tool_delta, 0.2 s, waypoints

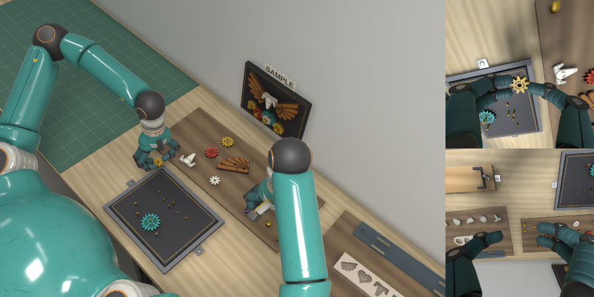R 140 824 441, 0 100 -1, -71 1 71, 50, tips 0 -34 131, 12 33 132, -12 33 132. L -141 1009 727, 1 100 -1, 88 0 48, 21, tips 0 21 130, 12 -18 131, -12 -18 131. Base. Camera 1074, 3 79 61, 100 -4 0

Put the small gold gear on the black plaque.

R500500500499500500501t500500500i500500500m500500500 L440418502501500523485t500494497i500504498m500505499 B500500500
